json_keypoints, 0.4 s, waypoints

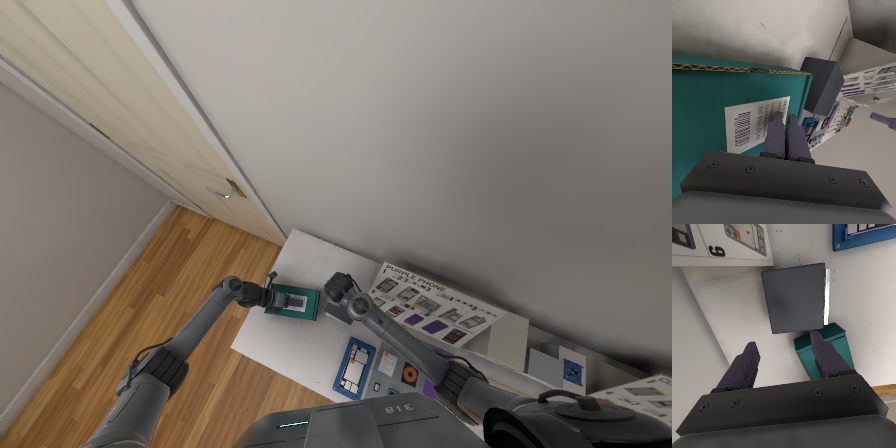R 278 -22 992, 0 0 -100, -86 50 0, 72. L 264 139 903, -20 -72 -66, -18 -64 75, 8. Base. Head -7 69. Camera 216 -7 1864, 36 -4 -93, -12 -99 0
{"right": {"points": [278.0, -22.5, 1112.2, 318.1, -45.2, 992.3, 238.6, 1.0, 992.2]}, "left": {"points": [287.5, 225.4, 982.5, 261.3, 130.1, 913.2, 266.2, 147.6, 892.6]}, "base": [0.0, 0.0, 0.000], "head": [-0.122, 1.200]}

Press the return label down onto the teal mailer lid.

{"right": {"points": [278.0, -22.9, 1112.1, 318.0, -45.5, 992.1, 238.5, 1.0, 992.1]}, "left": {"points": [287.5, 225.3, 985.6, 261.3, 130.1, 915.8, 266.5, 149.1, 894.1]}}
